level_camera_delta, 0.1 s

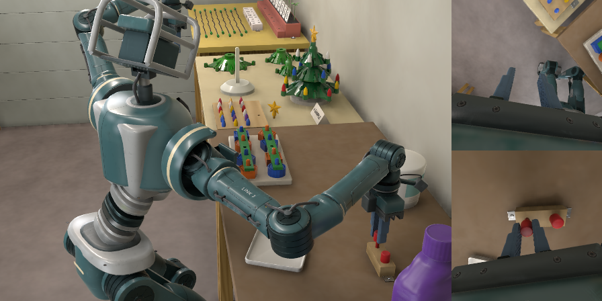R 348 798 1146, 1 100 0, 27 0 -96, 20. L -188 579 1955, -1 100 0, 59 0 -81, 40. Base. Camera 862, -1 45 89, 100 1 0

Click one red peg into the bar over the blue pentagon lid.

R493478530500500500480 L500500500500500500500 B500500500
